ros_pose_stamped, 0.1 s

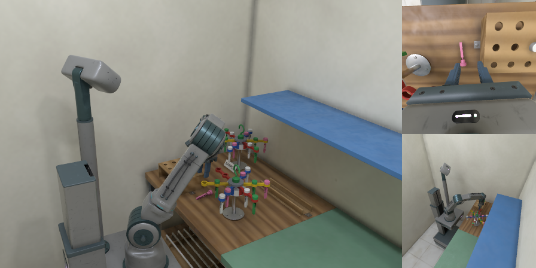R 415 244 111, -9 -1 -100, -13 99 0, 38. Base. Camera -287 -1035 934, 43 81 -40, 89 -46 3
pose: {position: {x: 0.4154, y: 0.2442, z: 0.1105}, orientation: {x: 0.063, y: -0.997, z: 0.001, w: 0.047}}
gripper: {position: 0.0383}
base: {forward: 0.0000, left: 0.0000, turn_left: 0.000}

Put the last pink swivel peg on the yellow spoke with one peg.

pose: {position: {x: 0.4590, y: 0.2456, z: 0.1046}, orientation: {x: 0.062, y: -0.986, z: 0.009, w: 0.152}}
